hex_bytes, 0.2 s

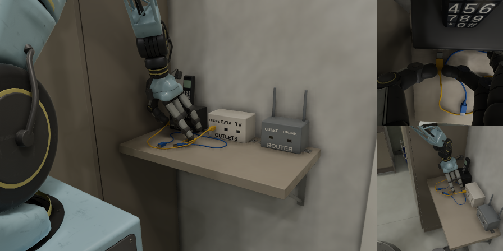R -72 295 1005, 11 96 26, 79 7 -61, 6, tips 0 -17 157, 30 95 176, 0 13 160, -30 108 170. Camera 329, -1 29 96, 100 3 0

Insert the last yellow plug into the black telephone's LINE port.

83F7FE818800800800FFF800800800800800800800800800800800800
